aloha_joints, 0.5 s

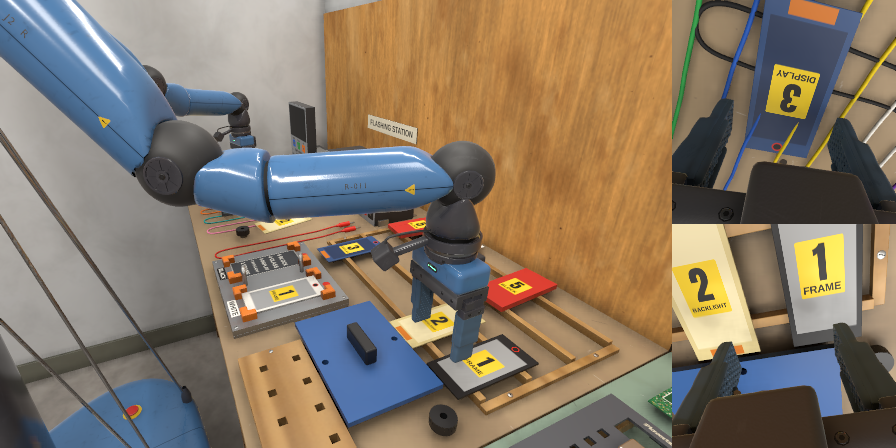R joints 34 31 62 0 -94 -26, 529 -513 49, 0 1 -100, -13 -99 -1, 76. L joints 27 41 40 0 -82 -21, 592 479 24, 0 0 -100, 11 -99 0, 78. Torso joints 688. Base. Camera 196 -800 405, 46 78 -42, 85 -52 -2
[0.477, 0.722, 0.704, 0.002, -1.430, -0.367, 0.83, 0.588, 0.548, 1.090, 0.005, -1.644, -0.459, 0.81, 0.688, 0.000, 0.000, 0.000]

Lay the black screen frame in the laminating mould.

[0.477, 0.722, 0.705, 0.002, -1.431, -0.368, 0.83, 0.626, 0.716, 0.752, 0.002, -1.467, -0.498, 0.81, 0.688, 0.000, 0.000, 0.000]
